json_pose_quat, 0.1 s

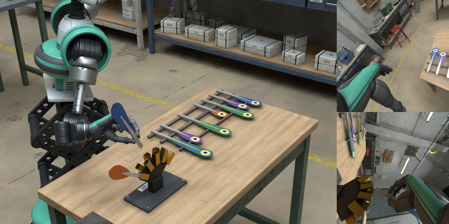R 114 -721 216, 68 -67 -30, 72 52 46, 7, tips 15 37 124, 23 60 125, 6 59 125, -10 40 60, -20 38 54. L 528 17 351, 0 0 -100, -100 0 0, 96, tips 15 12 123, 21 -106 124, 4 -106 125, -13 -107 122, -28 -104 102. Base. Camera -138 -2014 1015, 24 85 -48, 95 -29 -4
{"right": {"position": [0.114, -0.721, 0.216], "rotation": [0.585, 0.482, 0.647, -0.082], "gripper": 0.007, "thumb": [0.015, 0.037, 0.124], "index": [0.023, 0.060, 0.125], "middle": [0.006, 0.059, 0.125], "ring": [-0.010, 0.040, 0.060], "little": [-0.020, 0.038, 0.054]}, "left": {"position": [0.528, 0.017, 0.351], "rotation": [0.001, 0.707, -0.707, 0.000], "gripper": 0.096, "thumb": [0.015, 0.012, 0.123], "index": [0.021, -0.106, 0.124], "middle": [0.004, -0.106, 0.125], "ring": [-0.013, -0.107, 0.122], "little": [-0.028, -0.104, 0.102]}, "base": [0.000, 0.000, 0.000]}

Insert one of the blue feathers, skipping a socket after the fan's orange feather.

{"right": {"position": [0.103, -0.766, 0.215], "rotation": [0.609, 0.485, 0.620, -0.097], "gripper": 0.000, "thumb": [0.017, 0.056, 0.117], "index": [0.023, 0.051, 0.122], "middle": [0.006, 0.050, 0.121]}}
